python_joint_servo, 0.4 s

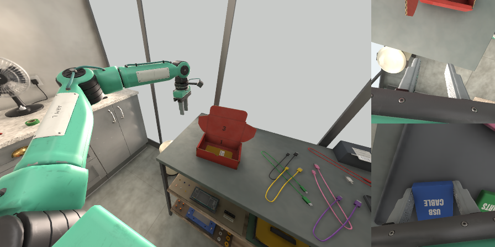R joints 101 83 -116 62 98 -78 -143, 466 -803 16, -1 0 -100, 86 51 -1, 61. L joints 115 44 -109 81 111 -88 -54, 666 304 226, 1 -8 -100, -100 -3 0, 40. Torso joints 558. Base. Camera 134 37 547, 74 36 -56, 44 -90 0
right.servo_j([1.771, 1.448, -2.026, 1.077, 1.710, -1.360, -2.492])
right.gripper.move(0.061)
left.servo_j([2.010, 0.770, -1.908, 1.418, 1.943, -1.544, -0.943])
left.gripper.move(0.040)
torso.move(0.558)
base.move(0.000, 0.000, 0.000)

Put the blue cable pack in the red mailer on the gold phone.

right.servo_j([1.820, 1.461, -1.983, 1.092, 1.666, -1.442, -2.482])
right.gripper.move(0.058)
left.servo_j([2.010, 0.772, -1.908, 1.420, 1.943, -1.544, -0.943])
